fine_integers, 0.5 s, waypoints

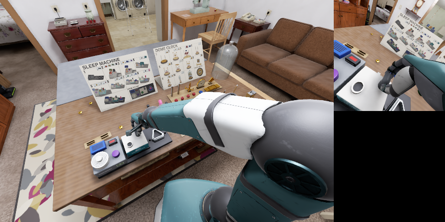R 336 371 108, -12 17 -98, 82 57 0, 28, tips 16 25 124, 23 68 125, 6 68 125. Base. Head 7 50. Camera 17 182 653, 64 8 -76, 12 -99 0
33612,37129,10794,-13743,-26086,-1418,2837,1552,2478,12367,2301,6796,12548,574,6835,12462,0,0,0,1176,8653

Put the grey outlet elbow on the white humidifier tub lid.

33680,37115,11195,-13741,-26095,-1411,1238,1906,5930,11003,2081,4737,11846,544,5219,11768,-1,0,-3,1201,8648
